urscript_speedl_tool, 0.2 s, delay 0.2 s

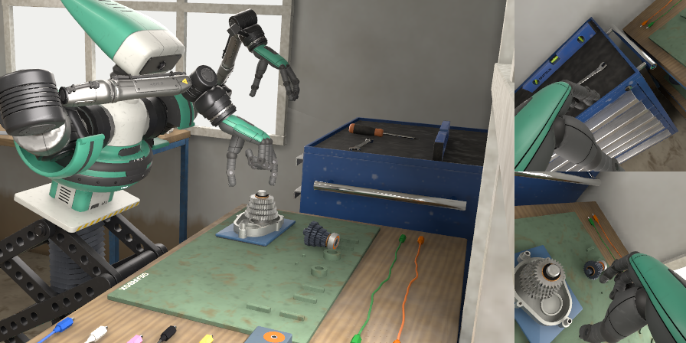R 5 286 1145, 7 99 -13, 100 -6 3, 45, tips 15 4 125, 15 85 126, 6 44 74, -10 40 66, -22 39 59. L 49 157 1608, 0 100 0, -92 0 39, 96, tips 15 12 123, 21 -106 124, 4 -106 125, -13 -107 122, -28 -104 102. Base. Camera 422, 1 23 97, 100 -5 0

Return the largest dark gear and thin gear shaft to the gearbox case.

speedl(in_tool([-0.033, 0.088, 0.066, -0.21, -0.19, -1.03]), a=5) # right
rq_move(141) # right
set_thumb([0.000, 0.009, 0.002]) # right
set_index([0.000, 0.000, 0.000]) # right
set_middle([0.000, 0.000, 0.006]) # right
set_ring([0.000, 0.000, 0.000]) # right
set_little([0.000, 0.000, 0.000]) # right
speedl(in_tool([0.000, 0.000, 0.000, 0.00, 0.00, 0.00]), a=5) # left
rq_move(0) # left
set_thumb([0.000, 0.000, 0.000]) # left
set_index([0.000, 0.000, 0.000]) # left
set_middle([0.000, 0.000, 0.000]) # left
set_ring([0.000, 0.000, 0.000]) # left
set_little([0.000, 0.000, 0.000]) # left
set_base([0.000, 0.000, 0.00])
